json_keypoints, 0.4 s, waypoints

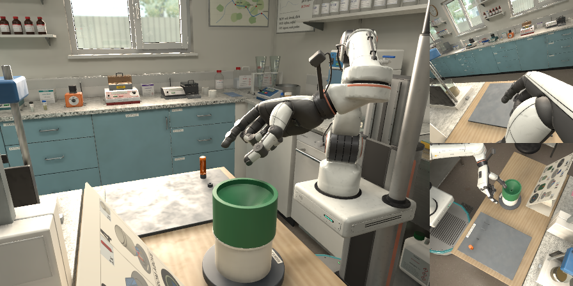R 592 235 240, 78 3 -63, 2 -100 -2, 65, tips 22 8 176, 22 128 178, 9 62 106, -14 57 94, -30 55 84. Camera 866 819 469, -33 -89 -32, -94 35 -1
{"arm": {"points": [498.2, 230.9, 315.7, 590.6, 277.3, 241.4, 592.6, 192.4, 239.5], "thumb": [21.7, 8.4, 176.5], "index": [21.6, 127.6, 177.7], "middle": [8.8, 61.6, 105.8], "ring": [-14.0, 57.1, 93.7], "little": [-30.4, 55.2, 84.4]}}

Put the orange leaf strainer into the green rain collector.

{"arm": {"points": [485.6, 122.2, 291.8, 578.6, 140.7, 212.7, 570.5, 82.7, 211.3], "thumb": [21.6, 25.5, 176.5], "index": [21.7, 106.7, 177.8], "middle": [8.3, 61.4, 105.7], "ring": [-14.1, 57.3, 93.5], "little": [-29.7, 55.0, 85.0]}}
